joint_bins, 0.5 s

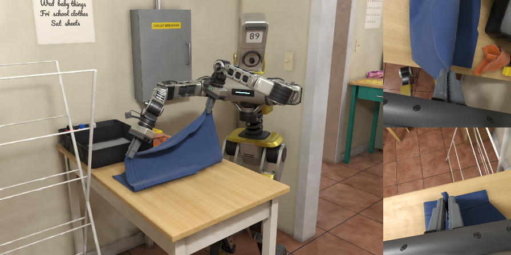R joints 95 20 -100 50 68 -66 60, 709 -226 129, 54 -22 -81, -39 -92 0, 7. L joints 100 9 -71 107 99 -90 81, 318 -83 241, 7 -30 -95, -36 -90 25, 3. Torso joints 360. Base. Camera 1753 669 631, -83 -49 -28, -50 86 -1

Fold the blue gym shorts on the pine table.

122 139 127 139 123 134 132 13 112 110 118 126 113 150 138 0 128 128 128 128
